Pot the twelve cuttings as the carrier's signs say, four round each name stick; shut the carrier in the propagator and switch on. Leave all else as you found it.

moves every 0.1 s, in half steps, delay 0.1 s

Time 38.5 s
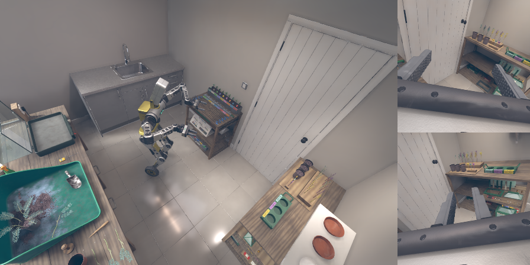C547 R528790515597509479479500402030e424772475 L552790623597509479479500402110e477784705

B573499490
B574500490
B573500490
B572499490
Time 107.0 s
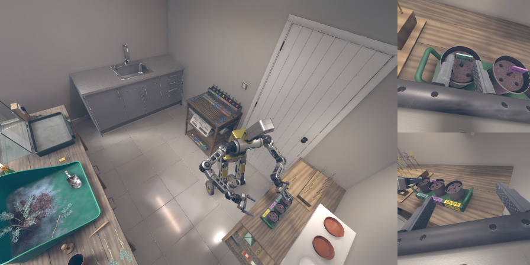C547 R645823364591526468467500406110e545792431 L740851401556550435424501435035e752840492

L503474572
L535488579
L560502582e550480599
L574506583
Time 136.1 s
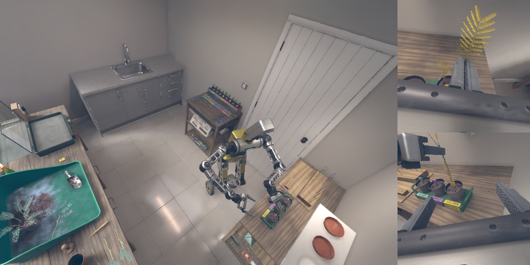C547 R645823364591526468467500406110e545792431 L698818358545544422413501450003e721811453

L511538489
L506536498
L502524499
hold
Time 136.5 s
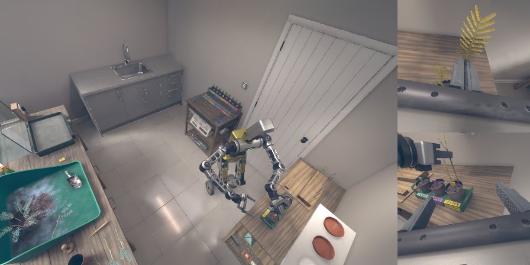C547 R645823364591526468467500406110e545792431 L701825354545544422413500451003e720813453

L503504501
hold
hold
hold
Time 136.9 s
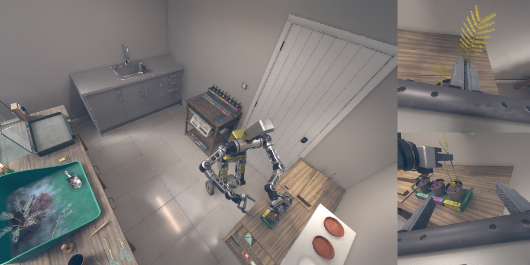C547 R645823364591526468467500406110e545792431 L701826354545544422413500451003e720814454

L498508501
L498518501
L498524501
L500526500
L500532500
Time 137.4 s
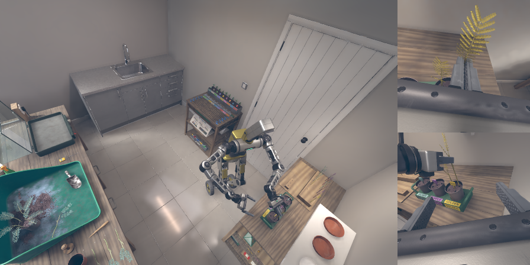C547 R645823364591526468467500406110e545792431 L701829354545544422413500451003e720816454

L500540500
L500546500
L500552500
L500552500
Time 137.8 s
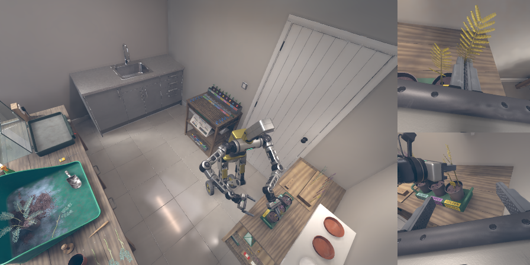C547 R645823364591526468467500406110e545792431 L701837354545544422413500451003e719819455

L498546501
L500534500
L500522500
L500512500
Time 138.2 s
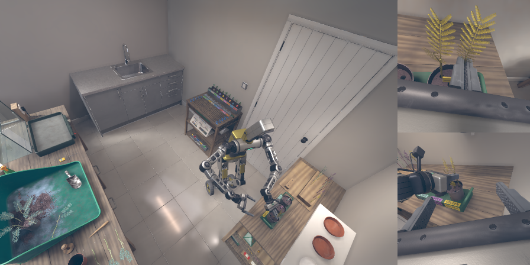C547 R645823364591526468467500406110e545792431 L701847354545543422413500450003e718824456

hold
L500500500
hold
L500500500500500500510
hold
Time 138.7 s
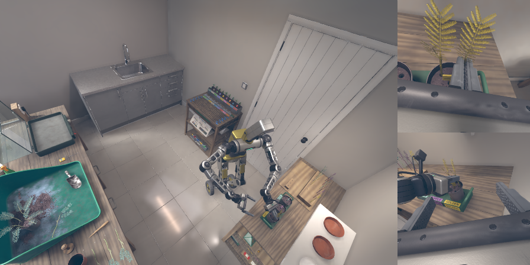C547 R645823364591526468467500406110e545792431 L701848354545543422413500451003e718824456

hold
hold
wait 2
L500498500
L495494509
